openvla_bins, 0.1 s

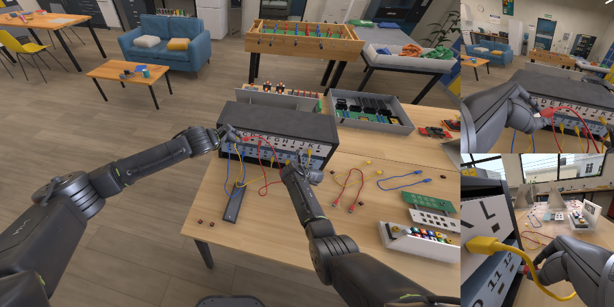R 361 80 799, 25 -2 97, 93 28 -24, 3, tips 13 28 105, 14 49 106, 6 37 53, -8 36 47, -18 35 43. L 37 -50 636, 76 33 57, 17 73 -66, 3, tips 14 -28 104, 13 -49 105, 5 -38 53, -9 -36 47, -18 -35 43. Base. Head 0 48. Camera 743, 0 -67 -75

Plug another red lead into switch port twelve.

128 127 129 132 129 126 0 128 128 128 128 128 128 128 128 128 128 128 128 128 128 128 128 128 128 128 128 128 2 128 128 128 128 128 128 128 128 128 128 128 128 128 128 128 128 128 128 128 128
